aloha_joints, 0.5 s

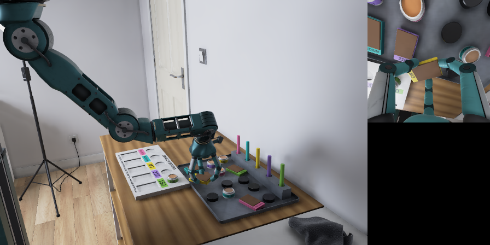R joints 7 33 58 40 -89 93, 566 12 50, 0 -1 -100, -17 -99 1, 49, tips 0 -33 152, 28 16 152, -29 17 152. Torso joints 747. Base. Camera 170 -941 618, 31 89 -32, 94 -34 -6
[0.117, 0.569, 1.019, 0.689, -1.548, 1.616, 0.33, 0.000, -0.033, 0.152, 0.028, 0.016, 0.152, -0.029, 0.017, 0.152, 0.747, 0.000, 0.000, 0.000]

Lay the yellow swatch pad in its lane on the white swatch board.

[-0.089, 0.396, 1.384, 0.713, -1.809, 1.620, 0.23, 0.000, -0.020, 0.147, 0.014, 0.008, 0.147, -0.012, 0.006, 0.146, 0.747, 0.000, 0.000, 0.000]
